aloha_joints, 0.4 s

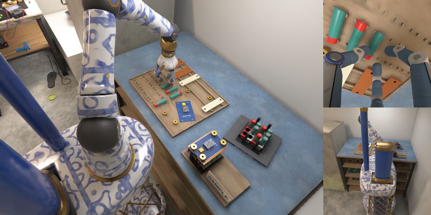R joints -56 45 -39 100 36 50 -84, 480 228 903, -2 0 -100, 8 100 0, 30, tips 0 -23 147, 20 12 147, -20 11 147. Torso joints 568. Base. Camera 16 -317 1597, 38 48 -79, 79 -61 2
[-0.982, 0.783, -0.674, 1.739, 0.625, 0.864, -1.474, 0.21, 0.000, -0.023, 0.147, 0.020, 0.012, 0.147, -0.020, 0.011, 0.147, 0.568, 0.000, 0.000, 0.000]

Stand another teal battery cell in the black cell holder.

[-0.984, 0.780, -0.671, 1.751, 0.629, 0.845, -1.479, 0.21, 0.000, -0.023, 0.147, 0.019, 0.011, 0.147, -0.019, 0.011, 0.147, 0.568, 0.000, 0.000, 0.000]
